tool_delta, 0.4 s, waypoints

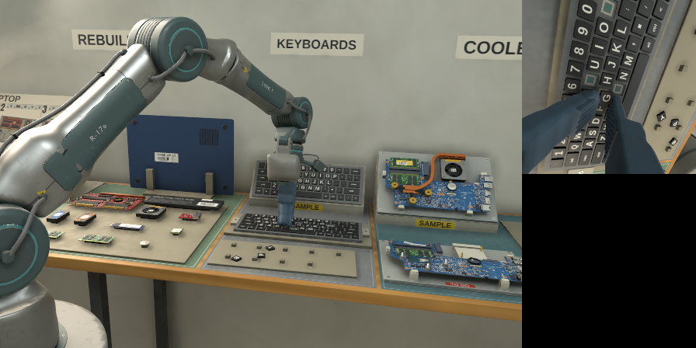R 63 398 1012, -5 95 -30, -20 -31 -93, 14. Base. Camera 427, 1 27 96, 100 -2 0

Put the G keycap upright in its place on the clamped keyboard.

R501500499500499500504
